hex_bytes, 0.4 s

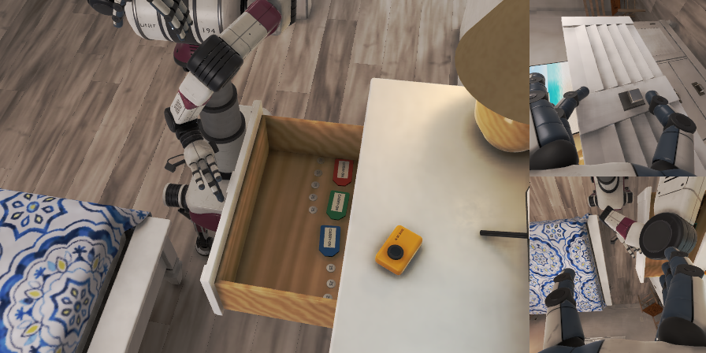R -303 767 927, 0 100 0, 98 0 -21, 126, tips 0 -75 145, 23 74 147, 0 74 147, -23 74 147. L -231 1232 803, 41 35 -84, -2 93 38, 85, tips 0 52 145, 23 -99 132, 0 -51 147, -23 -98 133. Camera 1355, -7 82 57, 100 8 0

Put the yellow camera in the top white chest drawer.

8008008008008008000008008008008008008008008008008008008007745307E95307975EF3AC8008008008007F57F28008008008007F47F9
